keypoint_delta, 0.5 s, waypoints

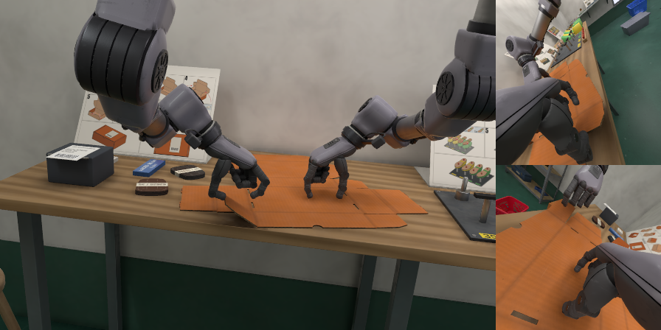R 204 354 968, 0 100 0, -100 0 -2, 40, tips 16 7 124, 23 80 125, 5 44 73, -11 40 65, -27 38 59. L 0 329 831, 6 100 2, -98 7 -19, 32, tips 16 -13 109, 24 -77 109, 5 -44 75, -11 -40 66, -27 -38 60. Base. Camera 371, 2 29 96, 100 -6 0

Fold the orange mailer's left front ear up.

R504510496508501499491501499t500497500i501509501m500500500r500500500l500500500 L587487510511499499498499497t500493497i500500500m500500499r500500499l500500499 B500500500
